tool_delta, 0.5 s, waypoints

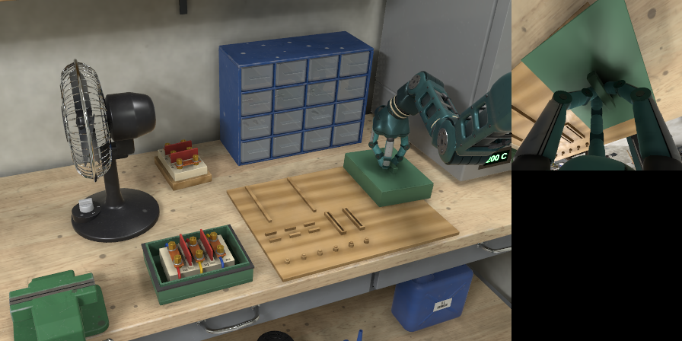R 354 760 1271, 0 100 0, 75 0 -66, 6, tips 0 -6 151, 19 11 152, -6 3 150. Base. Camera 833, 1 53 85, 100 -2 0

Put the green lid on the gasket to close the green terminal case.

R500500466500499499516t500523484i467481476m527485477 B500500500
